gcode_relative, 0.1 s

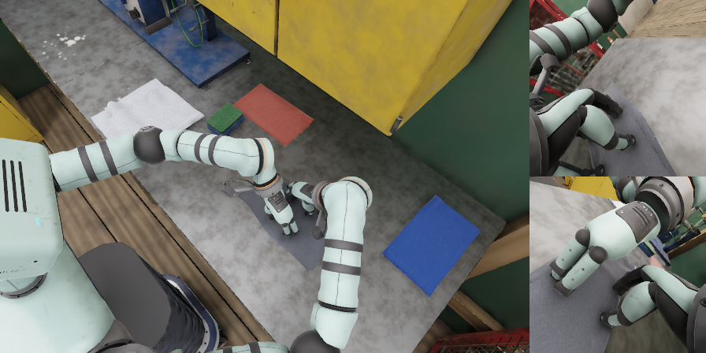R 585 -170 13, 0 0 -100, 3 100 0, 40, tips 12 12 105, 17 65 105, 4 65 105. L 513 -171 13, 0 -1 -100, 3 100 -1, 40, tips 12 -13 104, 18 -65 105, 3 -65 105. Camera 302 -350 738, 33 36 -87, 73 -69 -1

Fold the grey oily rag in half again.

T1 G91 G1 X0.0 Y0.0 Z0.0 A0.0 B0.0 C0.0 S31.9
T1 M100 (thumb) 0.1 2.0 0.0
T1 M100 (index) 0.0 -2.0 0.0
T1 M100 (middle) 0.0 -2.0 0.0
T2 G91 G1 X0.6 Y-0.9 Z-0.1 A0.0 B0.0 C0.0 S31.5
T2 M100 (thumb) 0.0 -1.9 0.0
T2 M100 (index) 0.0 2.1 0.0
T2 M100 (middle) 0.0 2.1 0.0
